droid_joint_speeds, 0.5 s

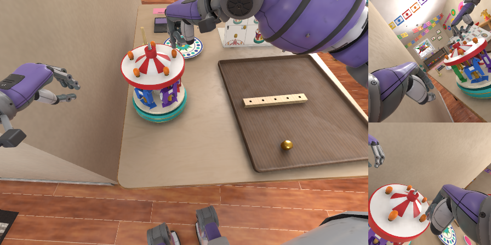R joints 99 56 -60 118 56 -57 32, 569 -123 954, 25 15 -96, 83 48 29, 0, tips 21 44 80, 17 48 125, 6 43 75, -10 40 66. L joints 81 75 -61 129 31 -30 49, 526 175 908, 43 -24 -87, -76 42 -50, 10, tips 15 -34 125, 21 -60 126, 4 -59 125, -12 -60 122. Torso joints 341. Base. Head -18 59. Camera 174 -21 1204, 48 -16 -86, -31 -95 0

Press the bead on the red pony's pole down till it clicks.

[-0.04, 0.01, -0.01, -0.01, -0.03, 0.04, -0.01, 1.00, 0.000, 0.000, 0.000, 0.000, 0.000, 0.000, 0.000, 0.000, 0.000, 0.000, 0.000, 0.000, 0.00, 0.00, 0.00, 0.00, 0.00, 0.00, 0.00, 0.89, 0.000, 0.000, 0.000, 0.000, 0.000, 0.000, 0.000, 0.000, 0.000, 0.000, 0.000, 0.000, 0.000, 0.000, 0.000, 0.000, 0.00, 0.00]
